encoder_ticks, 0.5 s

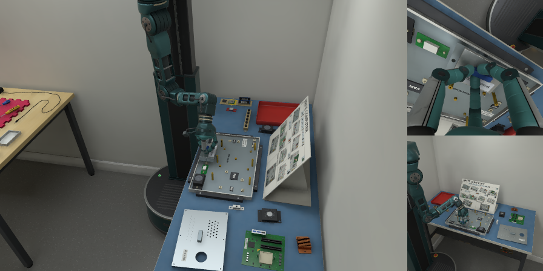R joints -60 -2 110 -34 -86 -123, 291 246 58, 0 0 -100, -100 1 0, 7, tips 0 -10 151, 11 7 152, -11 6 152. Torso joints 751. Base. Camera 1407 521 1043, -76 -20 -62, -21 98 -5
1360,2025,3295,1657,1065,645,7,0,-10,151,11,7,152,-11,6,152,751,0,0,2048

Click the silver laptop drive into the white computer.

1361,2021,3287,1658,1081,651,14,0,9,140,-17,-7,130,17,-8,130,751,0,0,2048
